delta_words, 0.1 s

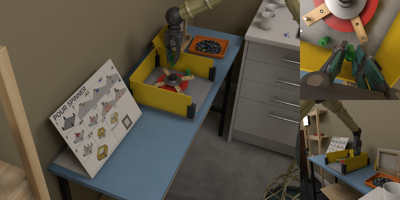R 107 1067 1596, 0 100 0, -92 0 39, 21. Base. Camera 1173, 0 64 77, 100 1 0

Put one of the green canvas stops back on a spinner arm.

R left 28 up 24 near 20 tipaway 0 close 20 B500500500
